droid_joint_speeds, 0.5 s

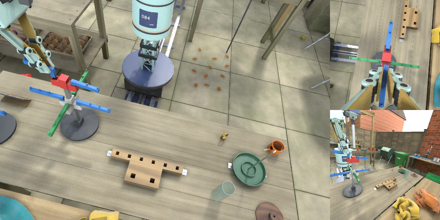R joints 12 48 58 12 77 -105, 987 -138 1173, 0 21 -98, 100 -1 0, 11. Torso joints 159. Base. Camera 1386 271 1679, -56 -1 -83, -20 97 12

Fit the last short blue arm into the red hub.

[-0.01, -0.03, 0.06, 0.00, -0.07, -0.01, 1.00, 0.000, 0.000, 0.000, 0.000]
